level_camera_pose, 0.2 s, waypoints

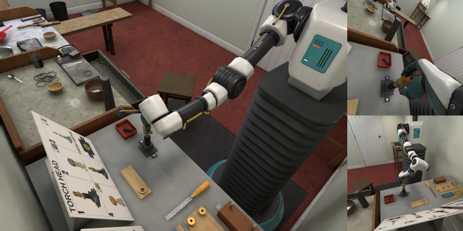R -65 671 598, 0 100 0, -16 0 99, 27, tips 14 25 124, 24 67 126, 6 68 125, -10 42 56, -22 41 51. Base. Camera 828, 4 71 70, 100 -6 0
R484668399500600500484500599027t500500500i500500500m500500500r500500500l500500500 B500500500

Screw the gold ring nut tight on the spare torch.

R484668399500600500496500600013t504513497i499492498m500495499r499501500l501499500
